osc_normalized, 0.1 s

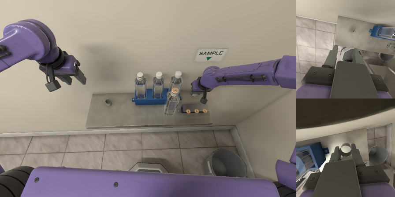R 570 -247 60, 28 2 -96, 7 -100 0, 33. L 433 295 301, 20 1 -98, 9 -100 0, 44. Base. Head 3 59. Camera 119 3 705, 52 3 -85, 5 -100 0

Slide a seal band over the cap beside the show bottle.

[-0.041, 0.030, 0.130, -0.002, -0.058, -0.038, 0.35, 0.000, 0.000, 0.000, 0.000, 0.000, 0.000, 0.05, 0.000, 0.000, 0.000, 0.000, 0.000]
